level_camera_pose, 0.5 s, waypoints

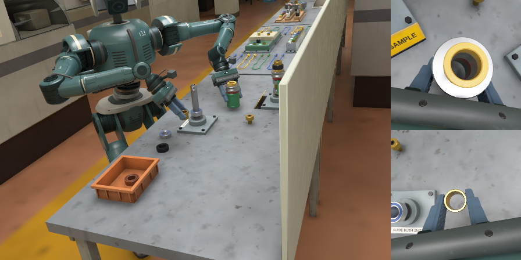R -98 497 1179, 59 80 -13, -21 0 -98, 32. L 98 564 1463, 24 79 -56, -92 0 -40, 58. Base. Camera 617, -5 43 90, 99 11 0
R475624545559580487479500402032 L525641616524579444408500460058 B500500500

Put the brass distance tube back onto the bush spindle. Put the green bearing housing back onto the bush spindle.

R481602564560579490483501401000 L524612613511579440402500482048
